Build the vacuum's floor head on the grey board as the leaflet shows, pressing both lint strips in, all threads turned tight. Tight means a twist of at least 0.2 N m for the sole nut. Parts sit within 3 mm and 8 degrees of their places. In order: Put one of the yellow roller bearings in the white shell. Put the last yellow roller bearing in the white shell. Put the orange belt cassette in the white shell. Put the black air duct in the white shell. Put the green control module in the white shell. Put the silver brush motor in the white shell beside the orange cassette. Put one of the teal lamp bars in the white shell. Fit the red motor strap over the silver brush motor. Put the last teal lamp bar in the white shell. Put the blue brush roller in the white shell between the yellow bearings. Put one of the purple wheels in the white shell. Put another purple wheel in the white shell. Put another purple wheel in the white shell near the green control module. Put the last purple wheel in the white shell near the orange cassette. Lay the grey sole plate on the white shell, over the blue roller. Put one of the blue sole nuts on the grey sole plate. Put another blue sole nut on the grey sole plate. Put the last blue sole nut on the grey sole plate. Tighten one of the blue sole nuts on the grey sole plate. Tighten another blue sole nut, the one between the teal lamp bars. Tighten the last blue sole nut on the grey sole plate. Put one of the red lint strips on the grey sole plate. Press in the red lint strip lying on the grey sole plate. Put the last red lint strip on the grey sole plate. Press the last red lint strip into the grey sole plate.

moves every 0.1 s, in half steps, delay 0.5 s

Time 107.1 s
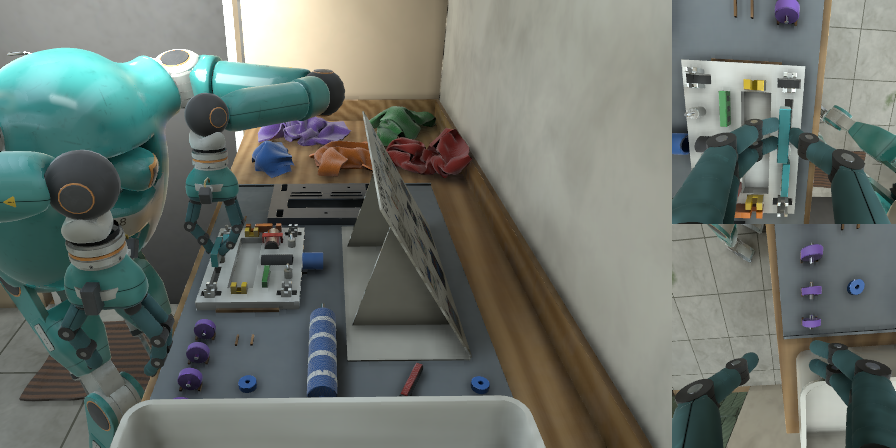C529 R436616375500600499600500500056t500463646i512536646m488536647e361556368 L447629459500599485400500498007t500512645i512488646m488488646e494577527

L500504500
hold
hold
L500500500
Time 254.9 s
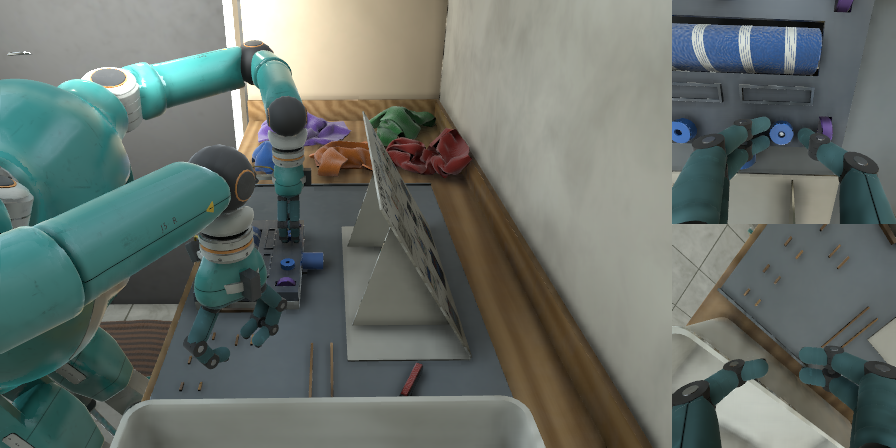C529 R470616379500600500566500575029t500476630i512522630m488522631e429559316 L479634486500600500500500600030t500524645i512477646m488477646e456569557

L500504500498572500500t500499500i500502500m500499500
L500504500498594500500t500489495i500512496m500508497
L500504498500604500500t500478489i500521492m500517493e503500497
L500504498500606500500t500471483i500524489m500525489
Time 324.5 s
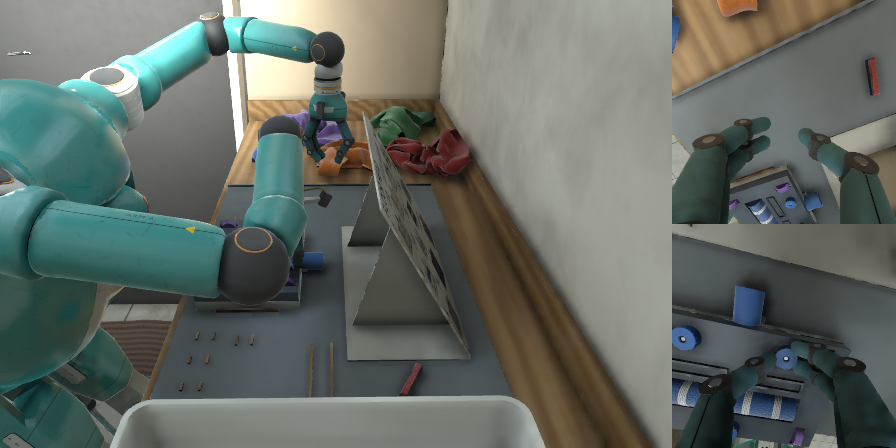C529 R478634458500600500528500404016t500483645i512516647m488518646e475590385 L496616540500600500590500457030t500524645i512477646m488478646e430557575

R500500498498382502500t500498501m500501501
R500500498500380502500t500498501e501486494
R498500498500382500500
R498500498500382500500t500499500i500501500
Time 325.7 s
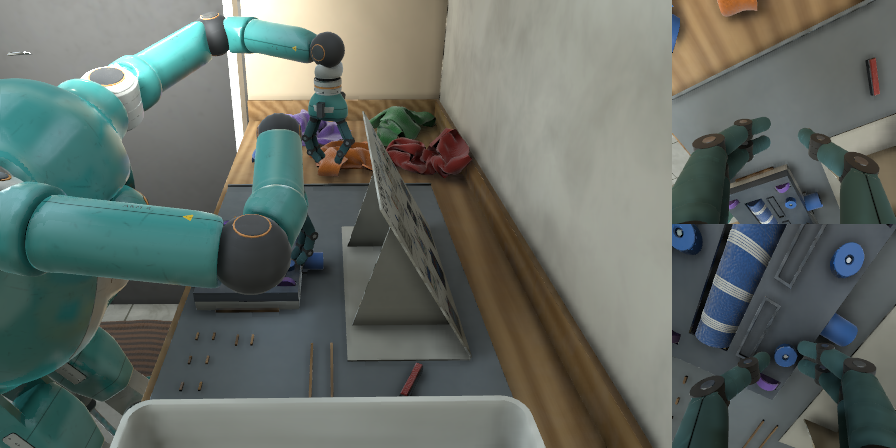C529 R478633458500600500576500565030t500476646i512523646m488523647e476585383 L496616540500600500590500457030t500524645i512477646m488478646e430557575

R502500500500382500500
R502500500500382500500
R502500502498382500500e502488502
R500500502500382500500
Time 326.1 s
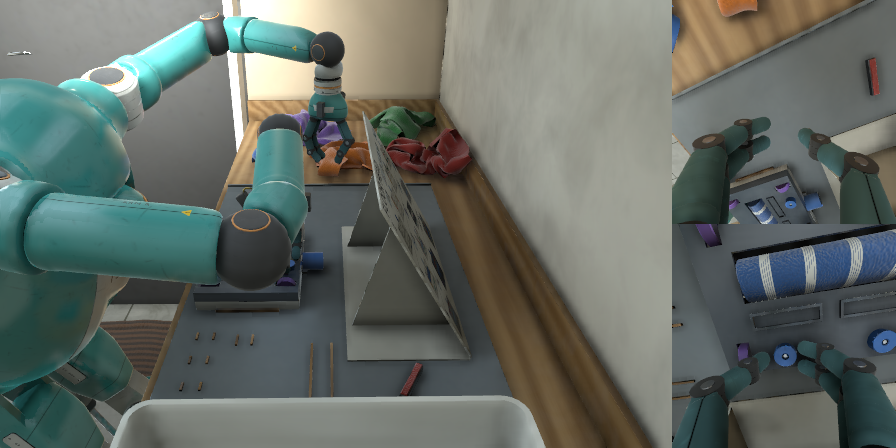C529 R479633457500600500497500600030t500476646i512523646m488523647e476583383 L496616540500600500590500457030t500524645i512477646m488478646e430557575

R500500502500384500500
R500500502500384502500
R500500502500382502500
R500502502500382500500
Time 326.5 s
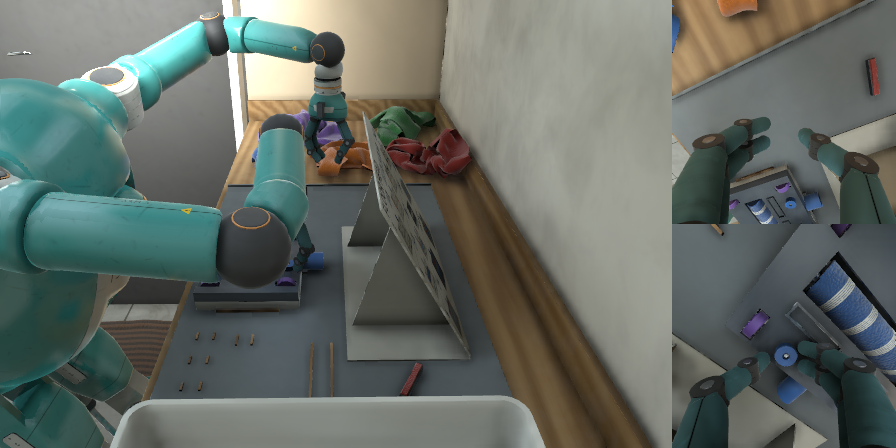C529 R479633457500600500421500561030t500476646i512523646m488523647e476582383 L496616540500600500590500457030t500524645i512477646m488478646e430557575

R498504502500382500500e500490500
R498504502500382500500
R500502502500390500500
R500502500500432500500
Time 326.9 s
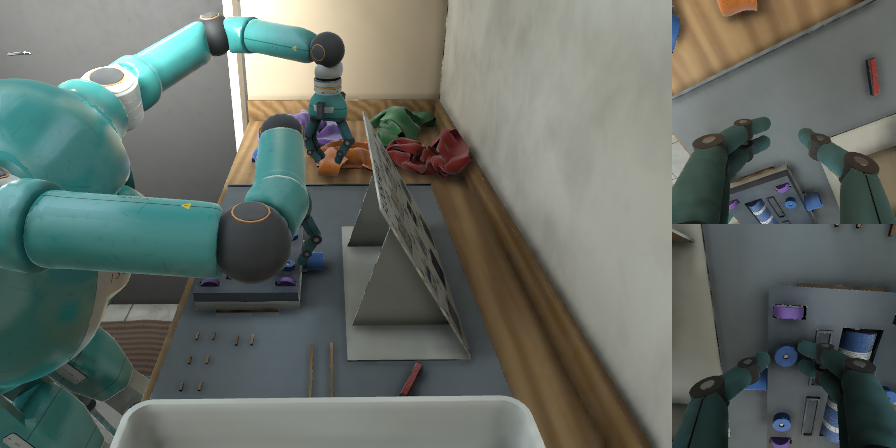C529 R479633458500600500403500477030t500476646i512523646m488523647e476581383 L496616540500600500590500457030t500524645i512477646m488478646e430557575

R500500500500476500500
hold
hold
Rt500504500i500497500m500496500
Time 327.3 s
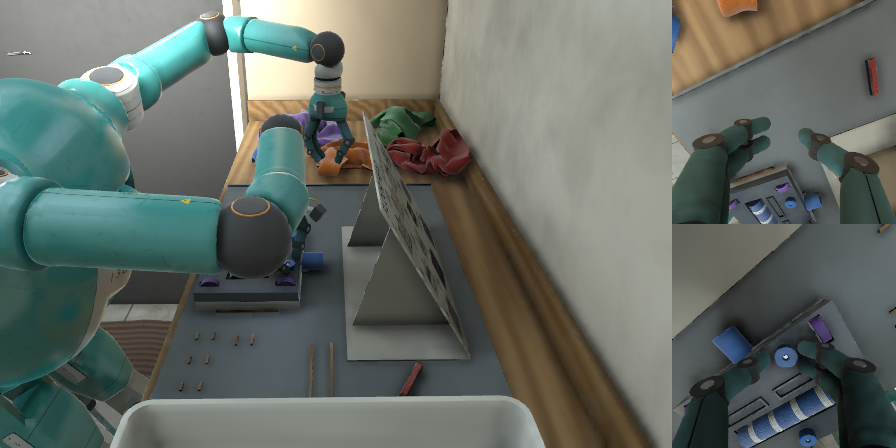C529 R479633458500600500457500410030t500476646i512523646m488523647e476579384 L496616540500600500590500457030t500524645i512477646m488478646e430556575

R498500500t500505500i500496500m500495500
R498500500500502500500t500505500i500496500m500495500
R500500500500506500500t500505500i500496500m500495500
R500500500500512500500t500505500i500496500m500495500
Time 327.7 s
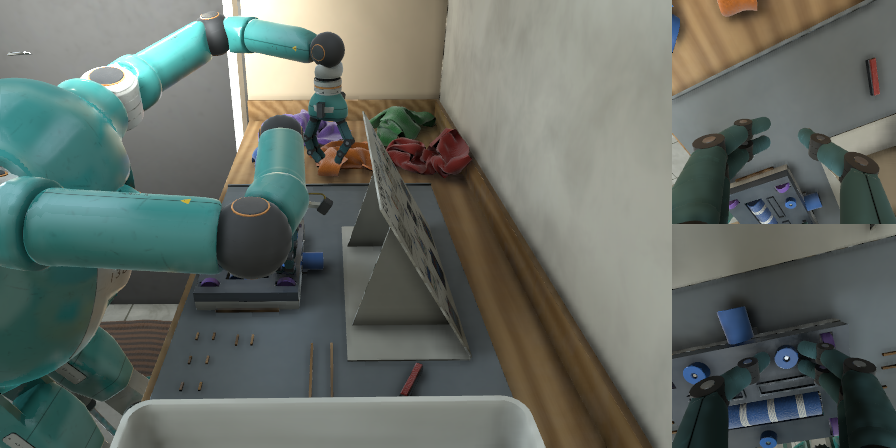C529 R479634458500600500486500401030t500476646i512523646m488523647e476579384 L496616540500600500590500457030t500524645i512477646m488478646e430556575

R500500500500524500500t500501500i500496500m500499500
R502500500500560500500t500503499i500499500m500497499
R502500498500598500500t500508496i500496498m500493497
R502500498500614498500t500513495i500493497m500489496
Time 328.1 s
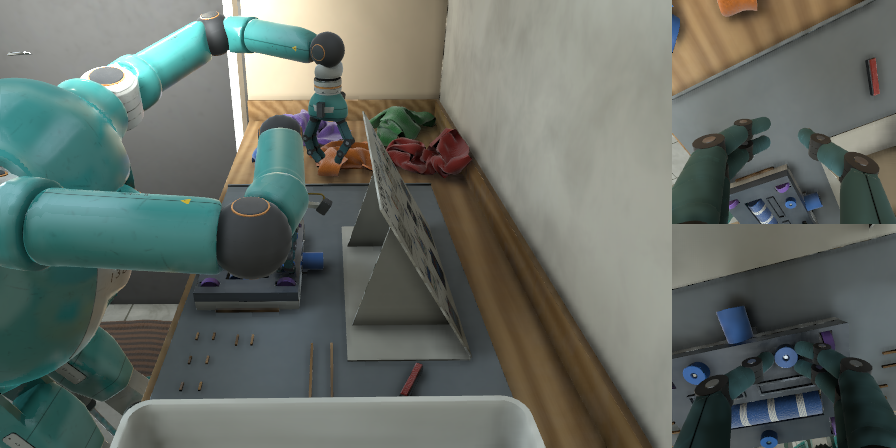C529 R478634458500600500485500401021t500481646i512519646m488518647e476579384 L496616540500600500590500457030t500524645i512477646m488478646e430556575

R500500498500616498500t500513495i500492497m500489496e500500498
R500500498500618500500
R500500498500618500500
R498500498500618500500
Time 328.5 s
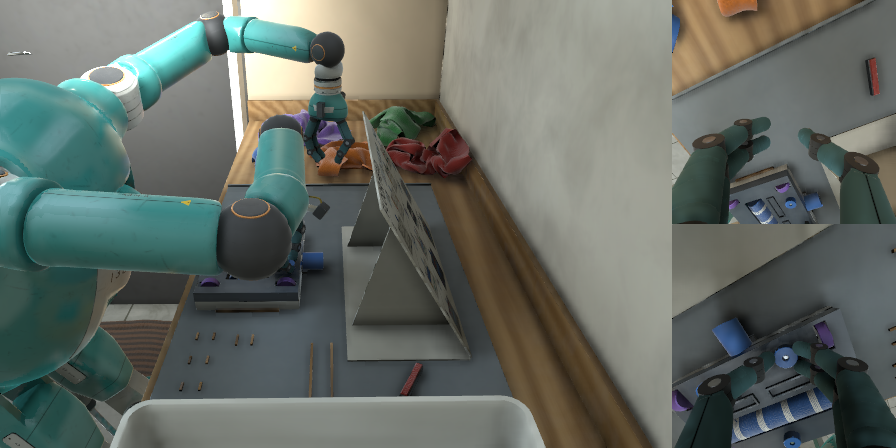C529 R479634458500600500453500412018t500482646i512517647m488518647e476580384 L496616540500600500590500457030t500524645i512477646m488478646e430556575

R498500498500618500500e500502498
R498500500500616500500
R498500500500618498500
R498500500500618498500
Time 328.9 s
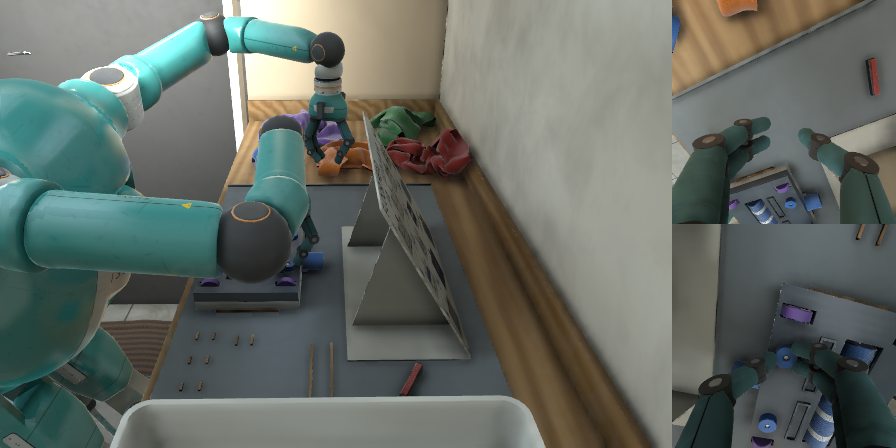C529 R479634458500600500402500480015t500484645i512516646m488516646e476581383 L496616540500600500590500457030t500524645i512477646m488478646e430557575

R498500500500616500500
R498500502502618500500e498502500
R498500502500618498500
R498500502500618498500
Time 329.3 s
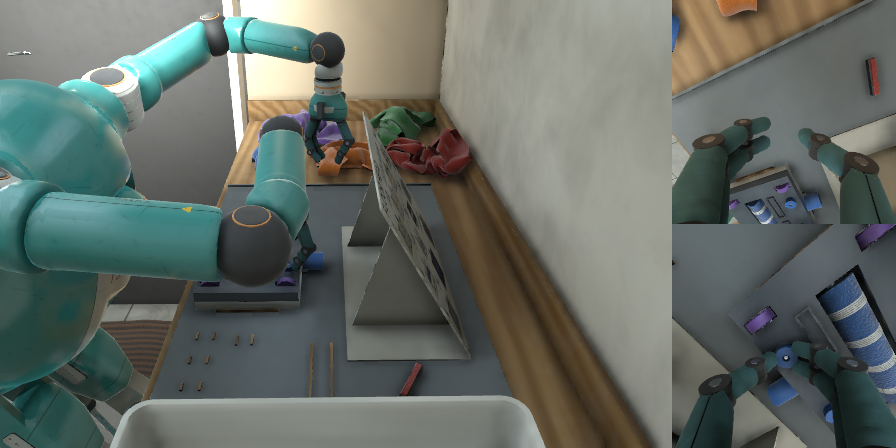C529 R479634457500600500423500564015t500484645i512516646m488516646e476582383 L496616540500600500590500457030t500524645i512477646m488478646e430557575

R498500502500618500500
R500500502502616500500
R500500502502616498500e500506500
R500500502500618498500
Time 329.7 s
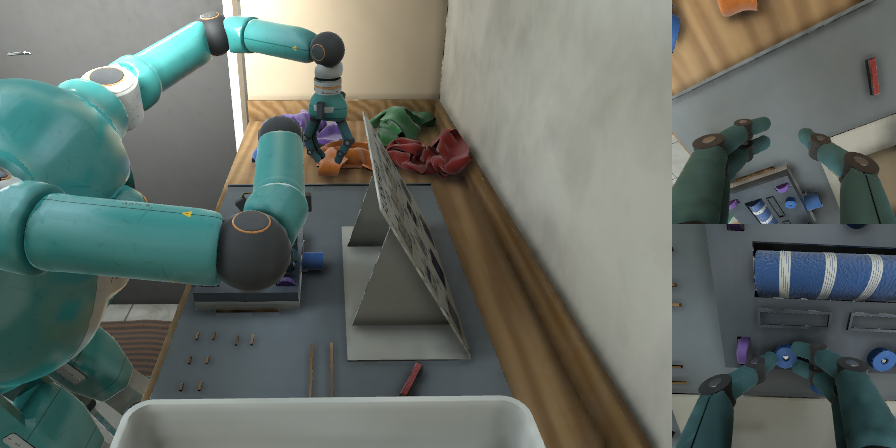C529 R478634457500600500501500600015t500484645i512516646m488516646e476583383 L496616540500600500590500457030t500524645i512477646m488478646e430557575

R499500504500618500500
R499500504500616500500
R502500502500618498500e499506504
R502500502500618498500e502482498
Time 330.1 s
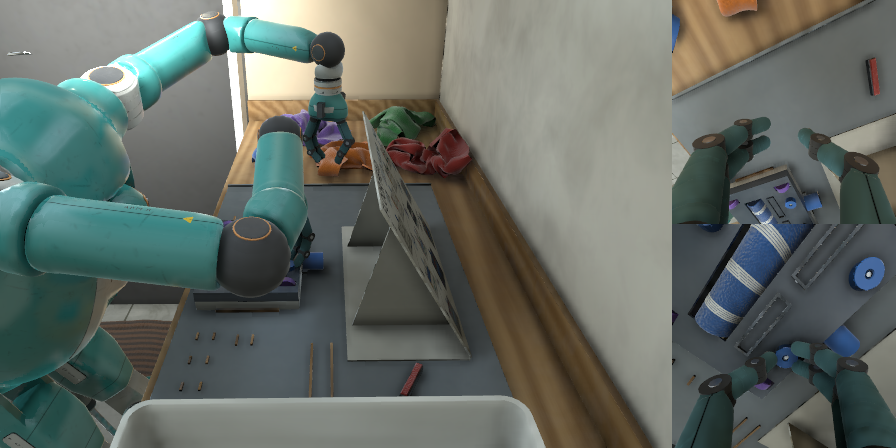C529 R478634457500600500578500563015t500484645i512516646m488516646e476585383 L496616540500600500590500457030t500524645i512477646m488478646e430556575

R502500502500616498500e502480498
R502500502500618500500
R502500500500610500500
R502500500500568500500
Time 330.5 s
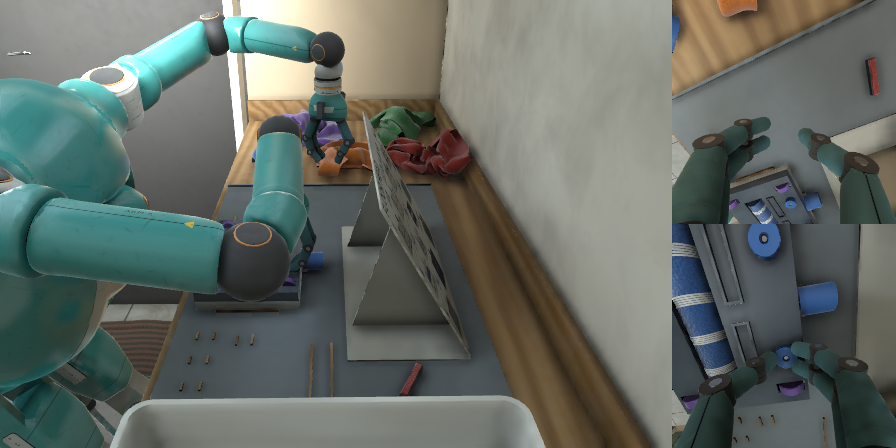C529 R478634458500600500598500480015t500484645i512516646m488516646e476588384 L496616540500600500590500457030t500524645i512477646m488478646e430557575

R500500500500524498500
hold
hold
Rt500509497i500494498m500492497
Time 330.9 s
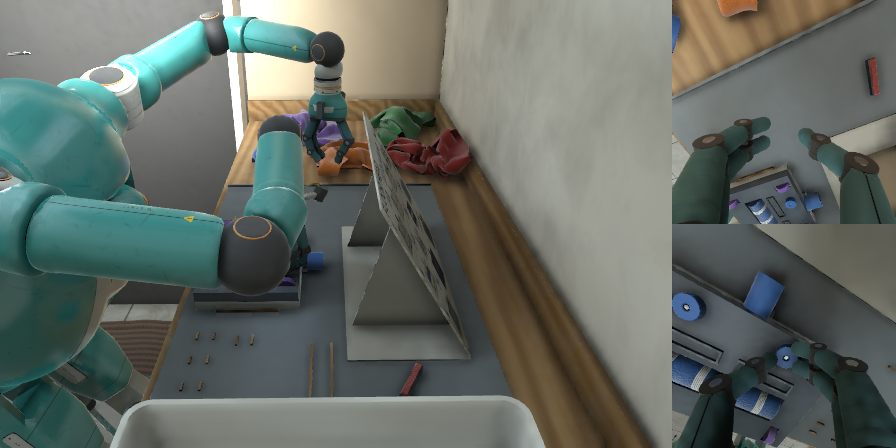C529 R478634458500600500547500412015t500484645i512516646m488516646e476586384 L496616540500600500590500457030t500524645i512477646m488478646e430556575

R500498500500498500500t500503499i500498499m500497499
R500496500500492500500t500499500i500501500m500501500
R500496500500480500500t500498500i500502500m500502500
R500496500500446502500t500497500i500503500m500503500e502486498
R498496500500412502500t500496500i500504500m500504500
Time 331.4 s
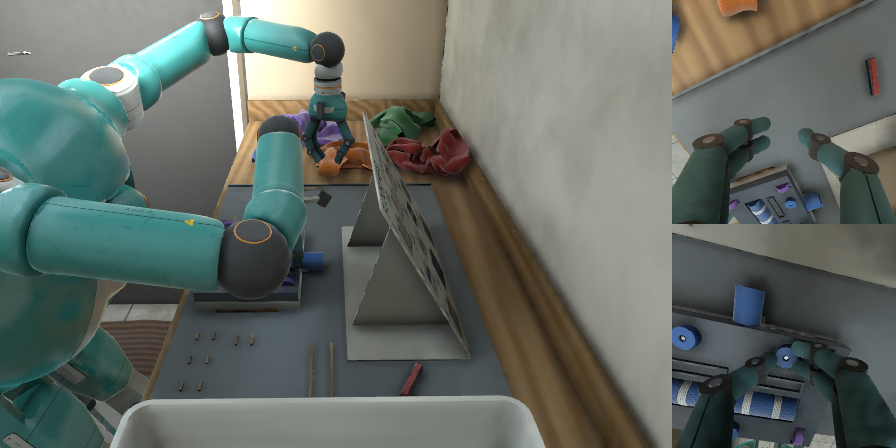C529 R478634458500600500528500404015t500484645i512516646m488516646e476587384 L496616540500600500590500457030t500524645i512477646m488478646e430556575

R498498500500398500500t500495500i500504500m500506500
R498500498500394500500t500496500m500504500
R500500498500394500500t500497500i500502501
R500500498500396500500
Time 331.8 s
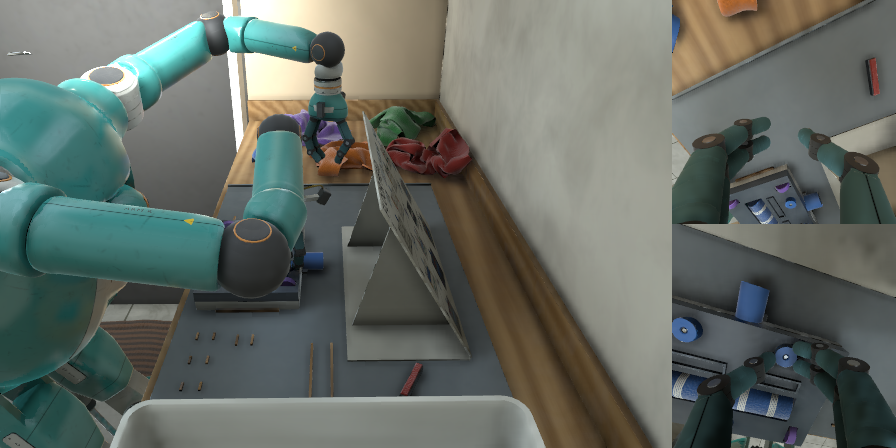C529 R478633458500600500540500408019t500482645i512518646m488518647e476587384 L496616540500600500590500457030t500524645i512477646m488478646e430556575

R500500498500396502500
R500500498498394502500e500488498
R500500498500394500500
R500500498500394500500
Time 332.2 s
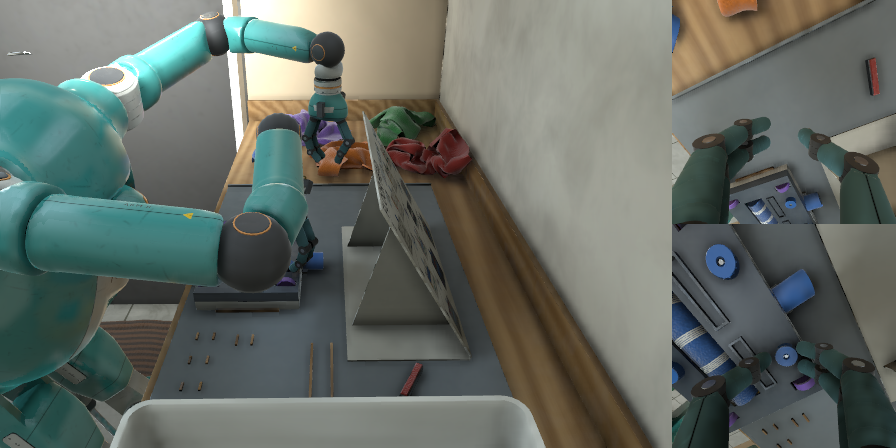C529 R478633458500600500593500462028t500477645i512522646m488523647e476584384 L496616540500600500590500457030t500524645i512477646m488478646e430557575

R500502498500394502500
R502500500500394502500
R502500500500396500500
R502500498500394500500
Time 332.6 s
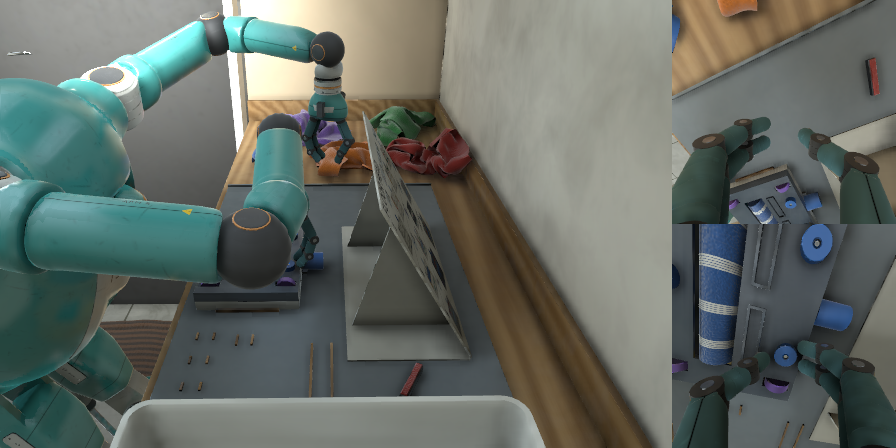C529 R478633458500600500592500540030t500476645i512523647m488523647e476583383 L496616540500600500590500457030t500524645i512477646m488478646e430556575

R502502498500394500500e502490500
R502502500500402500500
R500506500500440500500
R500508500500478500500
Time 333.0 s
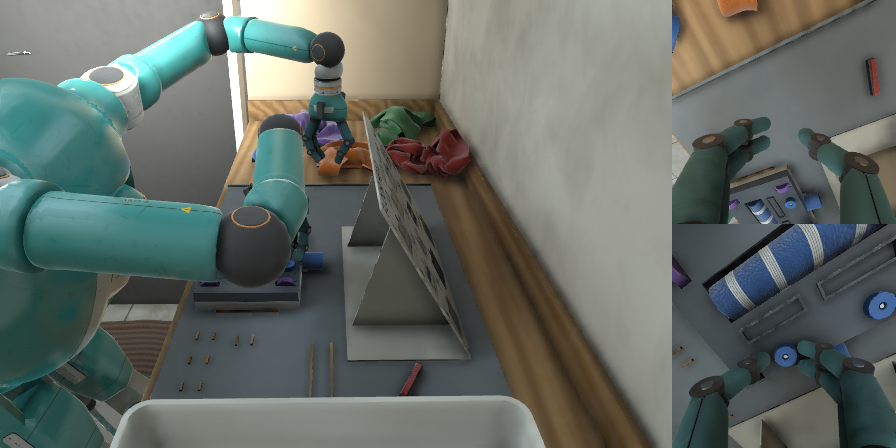C529 R478633457500600500536500593030t500476645i512523647m488523647e476582383 L496616540500600500590500457030t500524645i512477646m488478646e430556575

hold
Ri500501500
hold
hold
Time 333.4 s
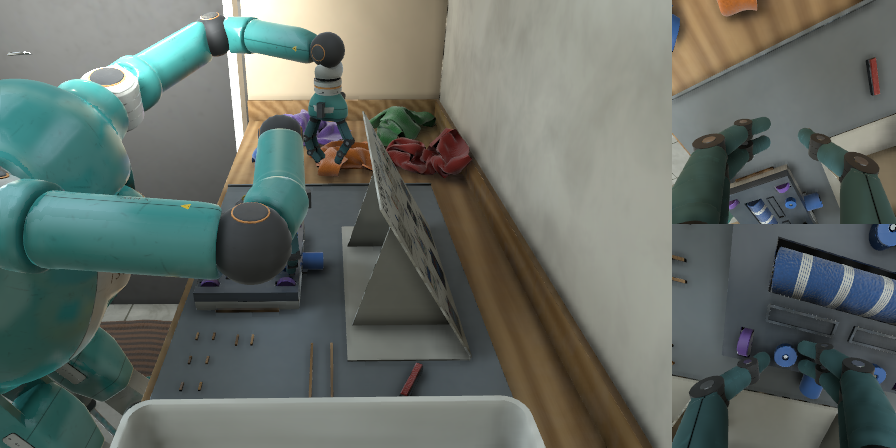C529 R479633457500600500464500593030t500476645i512523647m488523647e476581383 L496616540500600500590500457030t500524645i512477646m488478646e430557575

Rt500505500i500495500m500495500
R500504498498504500500
R500504498498508500500t500505500m500495500
R500504498500514500500t500505500i500495500m500495500
R500502498500530500500t500505500i500495500m500495500
R500502498500550500500t500499500i500495500m500495500
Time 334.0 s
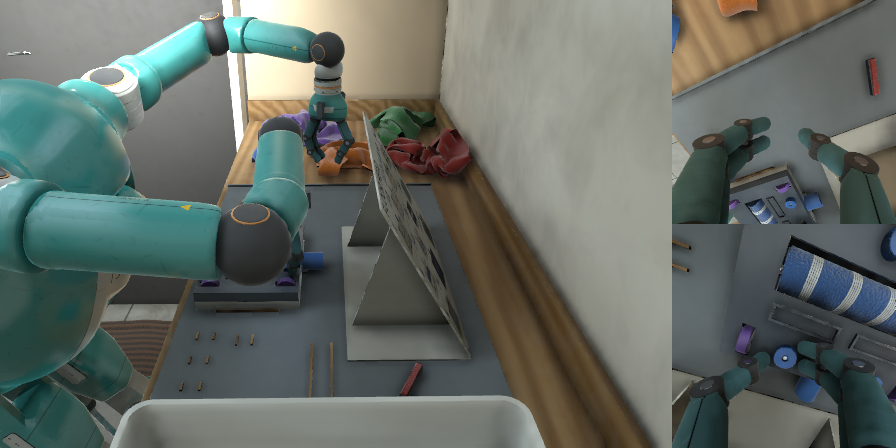C529 R479634457500600501460500591030t500476645i512523646m488523647e476581383 L496616540500600500590500457030t500524645i512477646m488478646e430557575

R500504500500576500500t500506498i500496499m500496499
R498504500500592500500t500518492i500487495m500487495
R500504498498564500500t500529484i500480490m500479490
R500504498500526500500t500530483i500478489m500477489e500496500
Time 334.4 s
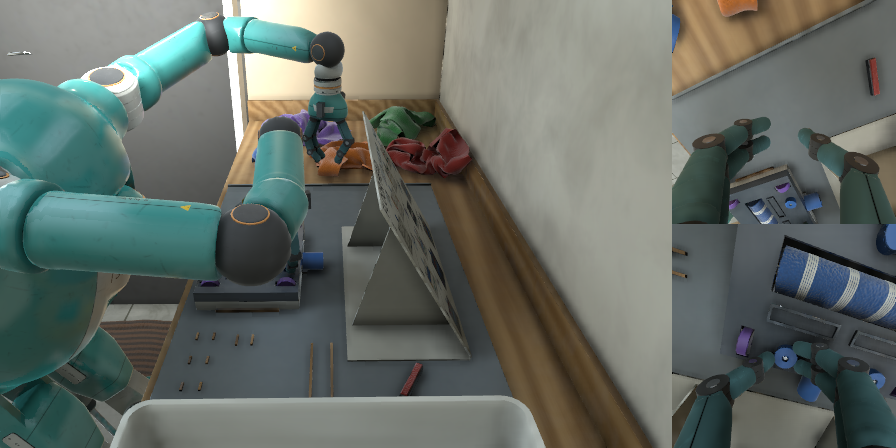C529 R479634457500600500467500594019t500482646i512517647m488518647e476581383 L496616540500600500590500457030t500524645i512477646m488478646e430557575

Rt500530483i500477489m500476489
R502502500
R502502500498508500500t500529484
R500502500498550500500
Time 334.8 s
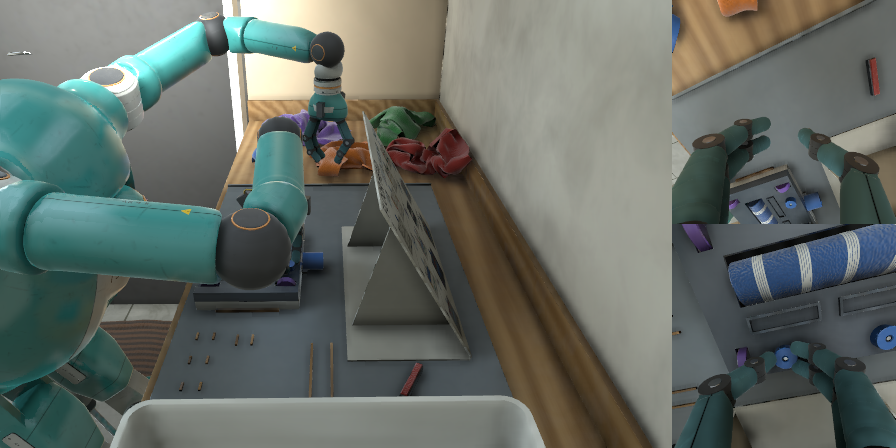C529 R478634457500600500520500598014t500484645i512515646m488516646e476582382 L496616540500600500590500457030t500524645i512477646m488478646e430557575

R500502500500586500500
R500504500500566500500
hold
hold
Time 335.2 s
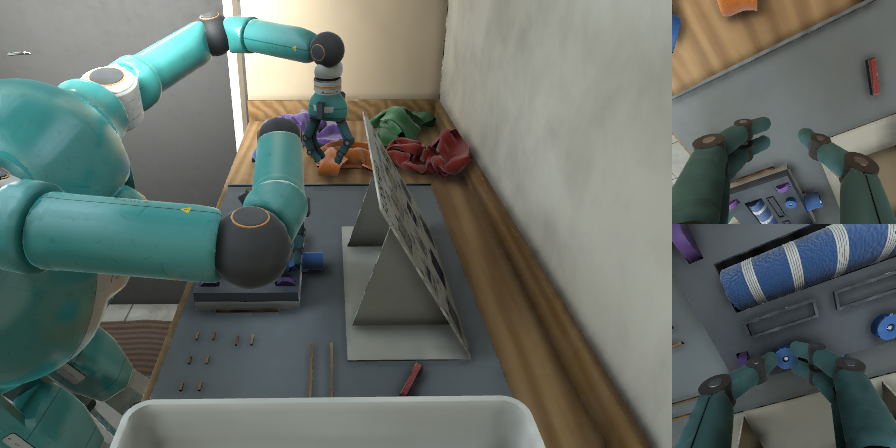C529 R478634457500600500526500597013t500485644i512515646m488515646e476582382 L496616540500600500590500457030t500524645i512477646m488478646e430557575

hold
R502504500500550498500
R500504500500592498500
R500504500500570500500
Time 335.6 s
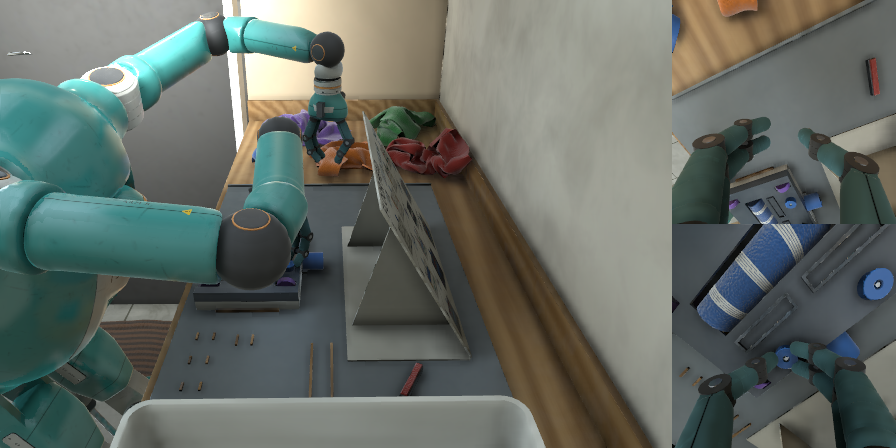C529 R478634457500600500563500577013t500485644i512515646m488515646e476583383 L496616540500600500590500457030t500524645i512477646m488478646e430557575

hold
R502504498500506500500
hold
R502504498500508500500
